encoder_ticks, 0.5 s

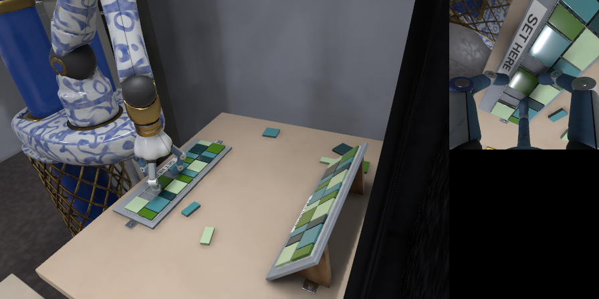R joints -10 29 -21 142 36 17 -46, 325 -44 27, -6 1 -100, 100 4 -6, 52, tips 0 -35 136, 30 17 137, -28 16 135. Torso joints 596. Base. Camera 854 -465 523, -50 67 -55, 84 53 -12
1935,2378,1811,3662,2454,2246,1528,52,0,-35,136,30,17,137,-28,16,135,596,0,0,2048

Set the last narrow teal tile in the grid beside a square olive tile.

1986,2361,1837,3567,2289,2319,1323,51,0,-33,135,29,17,134,-29,16,135,596,0,0,2048
